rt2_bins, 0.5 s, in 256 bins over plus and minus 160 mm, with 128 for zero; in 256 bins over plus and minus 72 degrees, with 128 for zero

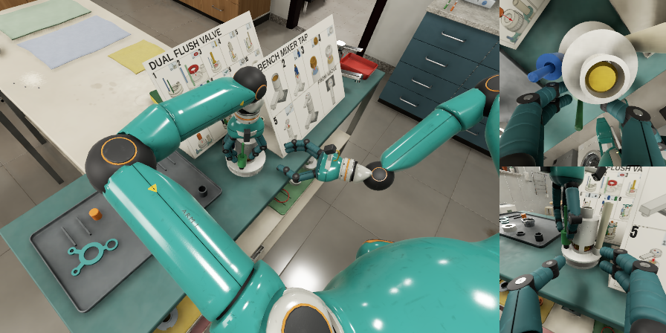R 478 50 88, 62 75 -24, 79 -60 15, 50, tips 0 -34 146, 12 33 147, -12 33 146. L 516 164 88, 1 1 -100, -21 -98 -1, 30, tips 0 24 146, 12 -23 147, -12 -23 146. Base. Camera 74 313 666, 56 -22 -80, -28 -96 6

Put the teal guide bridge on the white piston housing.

0 128 128 128 128 128 128 152 128 128 128 128 128 128 128 128 128 128 128 165 128 128 128 193 128 128 128 128 128 128 128 128 128 128 128 128
